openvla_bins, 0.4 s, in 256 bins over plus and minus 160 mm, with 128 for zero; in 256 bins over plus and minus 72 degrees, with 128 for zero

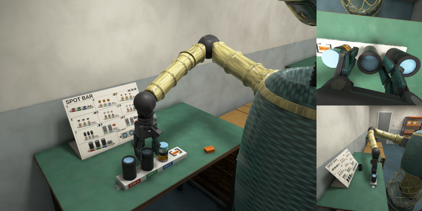R -48 199 996, 2 91 41, -89 20 -42, 67. Base. Camera 1496, 0 -91 -41

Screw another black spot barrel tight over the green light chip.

128 128 127 128 56 96 152 128 128 128
